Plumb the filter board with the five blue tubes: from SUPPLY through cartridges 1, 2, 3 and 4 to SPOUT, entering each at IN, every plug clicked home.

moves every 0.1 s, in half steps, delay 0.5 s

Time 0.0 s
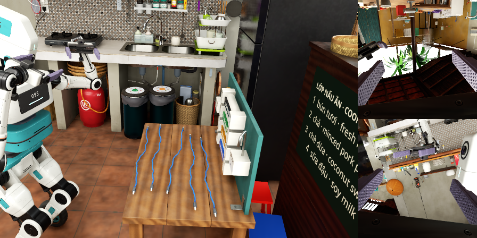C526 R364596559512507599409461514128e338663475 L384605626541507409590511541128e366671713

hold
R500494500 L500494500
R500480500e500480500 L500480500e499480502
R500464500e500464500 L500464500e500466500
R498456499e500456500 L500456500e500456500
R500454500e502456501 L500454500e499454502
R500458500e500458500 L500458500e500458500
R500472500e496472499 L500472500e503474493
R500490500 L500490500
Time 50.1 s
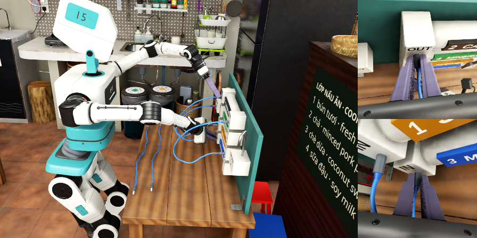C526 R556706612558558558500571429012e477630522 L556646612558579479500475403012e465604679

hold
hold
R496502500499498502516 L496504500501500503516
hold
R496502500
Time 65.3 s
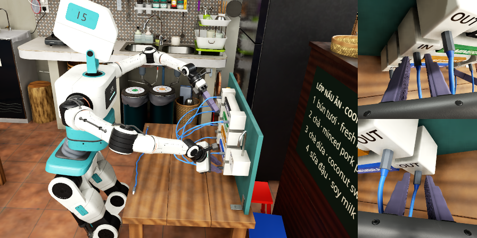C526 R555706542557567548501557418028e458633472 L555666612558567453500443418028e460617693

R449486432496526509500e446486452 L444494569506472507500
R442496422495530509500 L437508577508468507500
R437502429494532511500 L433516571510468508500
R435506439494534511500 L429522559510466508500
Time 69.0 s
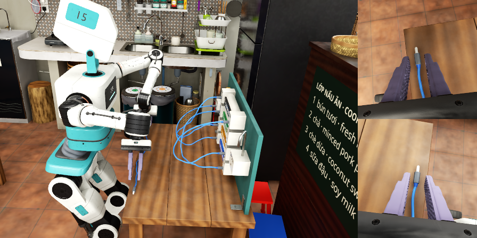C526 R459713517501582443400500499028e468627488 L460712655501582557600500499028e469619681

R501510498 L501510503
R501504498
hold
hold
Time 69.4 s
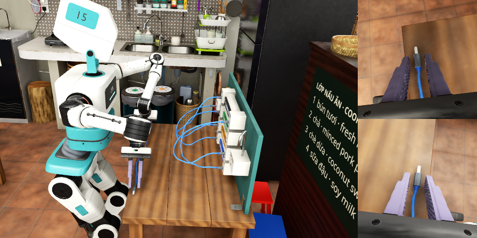C526 R459720515501582443400500499028e468631487 L459720658501582557600500499028e470624681

R500504500500500500472 L500504500500500500472
hold
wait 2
R501504498 L500504500
hold
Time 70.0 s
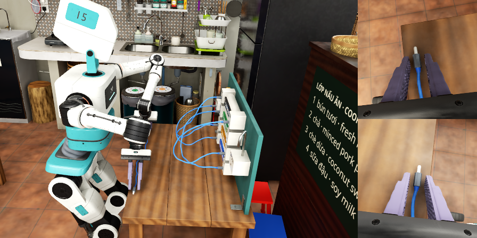C526 R460721514501582443400500499028e468631487 L459721658501582558600500499028e470624681

hold
hold
R503488499502496501500 L503488499498502499500
R505472498503490499500 L505470498496506499500
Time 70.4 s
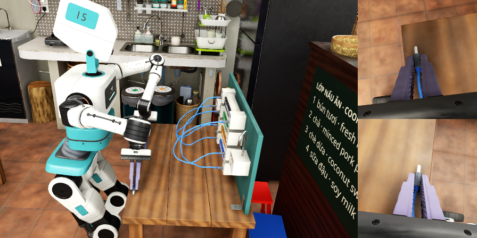C526 R459721515501582442400500499012e468631487 L459721658501582558600500499012e470624681

R511456498501482496500 L510452485497510497500e493460502
R520448497501478496500 L519444471498512495500e499456485
R534452494503474497500 L534442449496518494500e505456474
R546458492503472497500 L546442430492522493500e508458460
R555462491503470497500 L550442418491526490500
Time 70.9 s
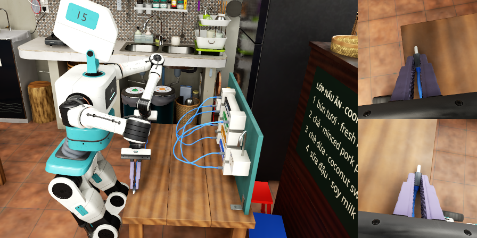C526 R460718514503583444400500495012e467629485 L460718658502583556600499497011e469622683

R557464491504470495500 L551442415491528490500
R557466490504470495500 L550442414489530489500
R557468490504470495500 L552442413490530488500
R559468490504470495500 L552444413488530487500
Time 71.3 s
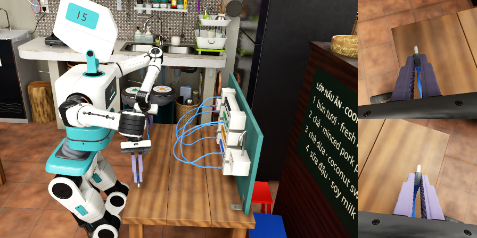C526 R467707513516584447403503476012e463620480 L467705647514584552598494484011e469612677

R559470490504470495500e455484462 L554444413488532487500
R559470490502470494500 L556444414488532487500e492470482
R559470490502470494500 L558444413486532486500e491476484
R559472490504470495500 L563446413486532486500e495484492
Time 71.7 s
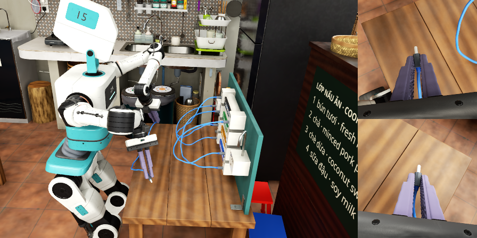C526 R480700511530584455411507454012e454615471 L478692628531586541592484463012e470604668

R561474491504470495500 L564450415486530486500
R561474491504470495500 L566452416486530486500
R560474493504470495500 L568454417486532486500
R560472493504470495500 L570456417484532485500
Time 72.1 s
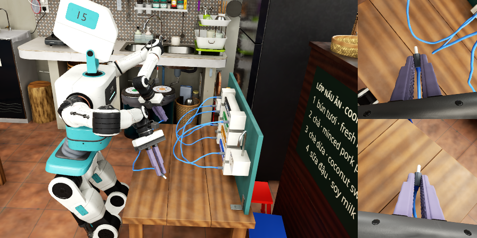C526 R493693508542584466424512436012e444613463 L490679608547585523578472444012e469598663

R560474493504468495500 L572458416483532487500
R563476492504468495500 L576464417483532487500
R563474492504470495500 L578470418483532487500
R564474494504470495500e493498497 L578478418483534487500e514526490
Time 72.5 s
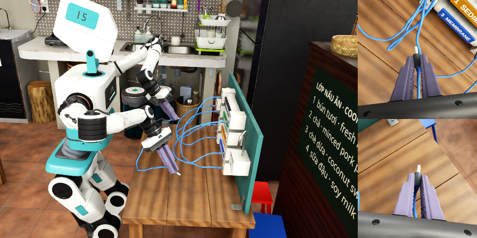C526 R507687506551584479441516421012e436615457 L505668589558581502560459431012e469598661

R564476494504468495500 L576488417483534487500
R566476495504468495500 L572506418483532487500
R566476495504468495500 L566524422485530488500
R563484498502470494500 L558536432487528489500
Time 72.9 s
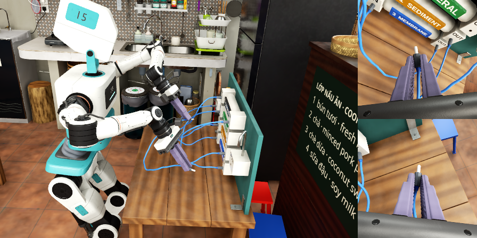C526 R520681505557582495462521410012e431617454 L521660570563574478538446425012e472602660

R558490500502476494500 L547542443486524491500
R542500501501484496500 L536534462489516494500
R526504504501490498500 L524522481494510498500
R512502502 L511510493498504499500
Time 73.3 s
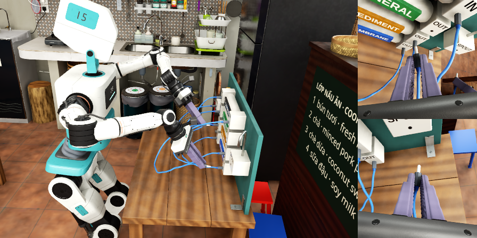C526 R535676503558580512486525404012e433617455 L537660552561565455514435425012e476611655

R504500501
hold
hold
hold
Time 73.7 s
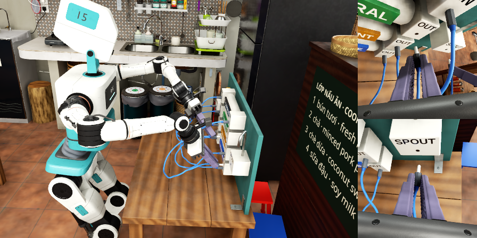C526 R545675503558579521500526404012e438618457 L545666543557559442500430429012e479620652

L500500500
R506498502 L505498498
R518498504499500502500 L517496496499500497500
R525498507499500504500 L524498494
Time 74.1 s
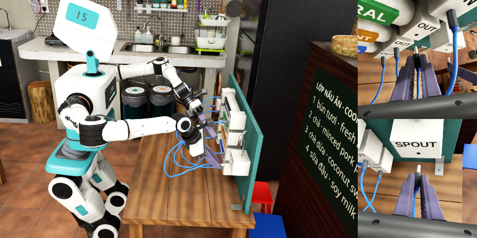C526 R545675504558578521500526403012e438618457 L546667543557558442500429429012e479620651

R524500505 L523500496
R522500500 L520498499
R517500500 L517498500
R513498500501500498500e508494507 L515500501501498498500
R511498500 L512500502
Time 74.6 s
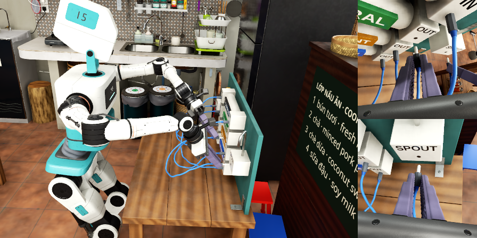C526 R549675505557579521500526403012e442617460 L549667542557558442500429429012e479621650

R507498498 L508500501
R507498498499502497500
L506500502
hold
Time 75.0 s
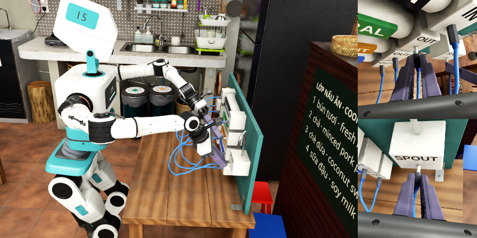C526 R553675505557579521500526403012e445617462 L553666542558557442499429429012e479622648

hold
R507498498 L518498503499498497500
R510500497 L530498505500496496500
R511502498 L536496507500494496500
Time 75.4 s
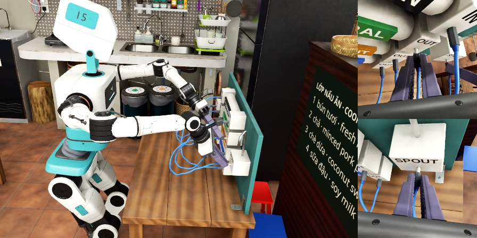C526 R553675505558579520499525403012e445617462 L553666542558558442499429429012e479622648

R511502498 L540494508500494494500
L545492511500494494500
R511504498 L547490511
L548494509497492490500
R511504498 L544496508499492487500
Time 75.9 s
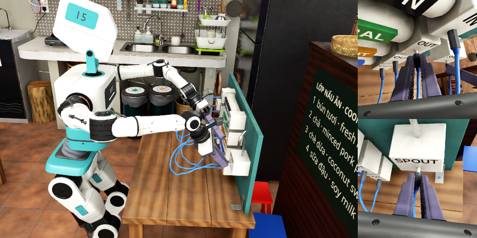C526 R553675505557579521500526403012e445617463 L555666542558557442500429429012e480622646

R520502497
R530500499501500496500 L541496509498494493500
R533496497500502494500 L529500507500496496500
R536492496499502491500 L518504503499500497500e500496500
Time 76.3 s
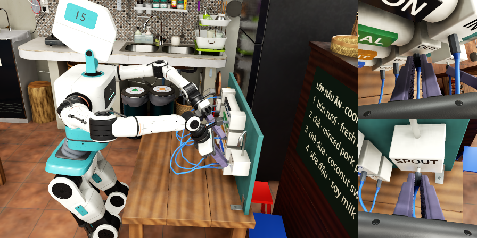C526 R554675505558579521500526403012e446617463 L556666542557558443500430429012e480623645

R536488494 L515506501
R541486494502502490500
R543488495501506485500 L516506502
R542492497500508483500 L516506502500500500500
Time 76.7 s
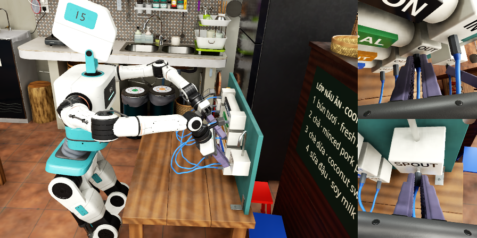C526 R555675505557579521500526403012e448617464 L556666542559558443500430429012e480623645

R542490497
R538490495500504489500 L515506501
R525494497501502492500 L513504500
R511498498501502496500 L510502502
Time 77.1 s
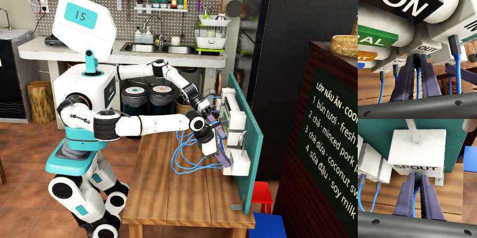C526 R556675505556580521500526403012e449617465 L556666542559557442500429429012e480622646

R509498499
hold
hold
R503500499501500498500 L504502501
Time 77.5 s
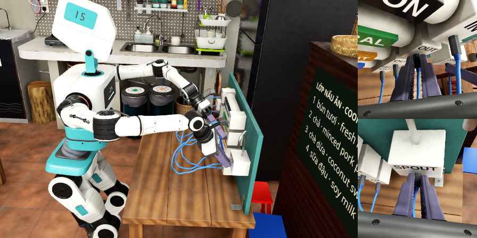C526 R556675505557580521500525403012e448617465 L556666542558557442500429429012e480622646

R496502500500500500500 L496502500500500500500
L494502500
R496502500499500502500
hold
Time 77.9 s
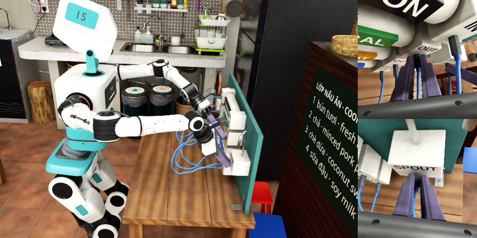C526 R556675505557579521500526403012e448617464 L556666542558557442500429429012e480622646

hold
R494502500499500502516 L494504500501502503516
hold
hold
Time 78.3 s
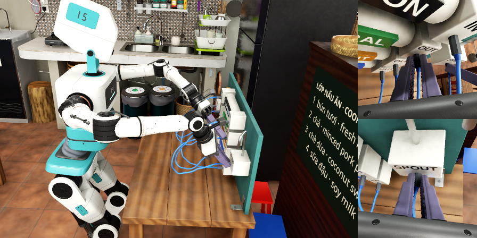C526 R556675505557579521500526403012e447617464 L556666542558557442500429430012e480622646

hold
hold
L500498500
hold
hold
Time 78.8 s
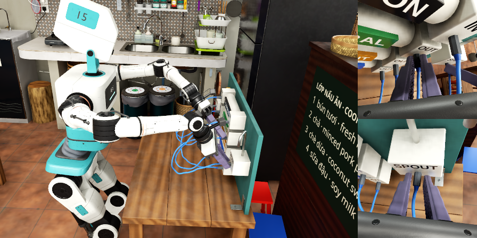C526 R555675505557580521500525403028e447617464 L556666542558557442499429429013e480622646

L500500500
hold
hold
R491486496 L489490511
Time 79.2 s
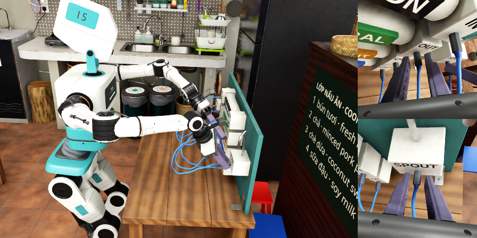C526 R555675505557580521500525403028e447617464 L555666542557558442500429429028e479622646

R476470491 L475476527502500501500
R460456487 L460462545504500500500
R445454486 L447458557506500500500
R437464487e446492469 L436462568508500501500
R430478488e442500467 L428468571508500501500
R425484489501500503500e438510466 L424476572509500504500
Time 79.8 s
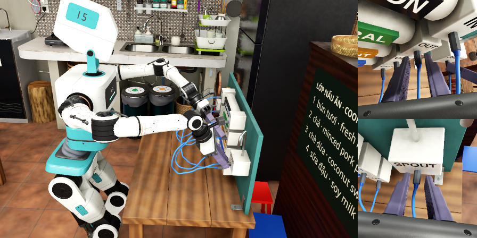C526 R553672504557580521500525403028e444616462 L553664545557558442500430429028e479619650

R421486489e439518469 L420482570509502504500
R421488489e438520472 L418486570510502502500
R421488489499498502500 L418490570510500502500
R421488489 L418492570510500502500
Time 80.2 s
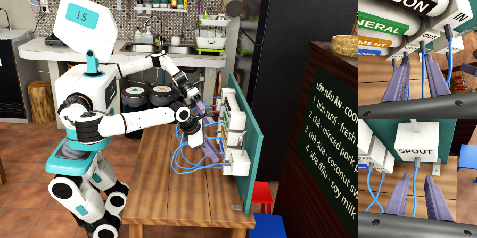C526 R539664501557579520500525403028e433615455 L539656559558561445500433425028e474611666

R423486490 L421492568509500504500e448484559
R435486491501500503500 L434492556507500503500
R453490493 L450494541506502502500
R478496496 L474498522
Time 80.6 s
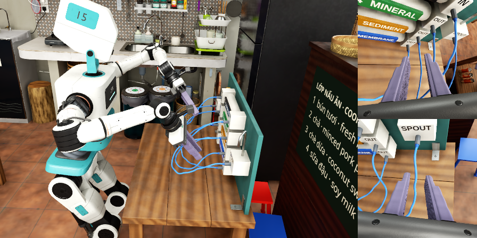C526 R521661498557580521500525403028e418620449 L522652575557565449500439421028e464606682

R494498500
R500500500
hold
L500500500
